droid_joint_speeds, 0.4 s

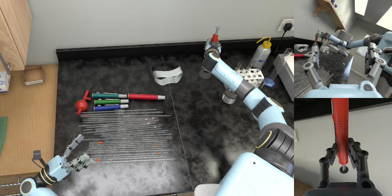R joints 11 53 73 -13 -57 75, 475 -813 196, 35 -87 -34, 93 38 0, 22. L joints 45 -1 40 111 -108 120, 530 25 291, -30 -87 38, -78 45 43, 104. Torso joints 592. Camera 141 287 1209, 31 -49 -81, -80 -60 6

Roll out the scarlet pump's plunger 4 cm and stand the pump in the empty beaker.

[-0.02, -0.20, -0.18, -0.28, 0.16, 0.17, 1.00, 0.00, 0.00, 0.00, 0.00, 0.00, 0.00, 0.00, 0.000]
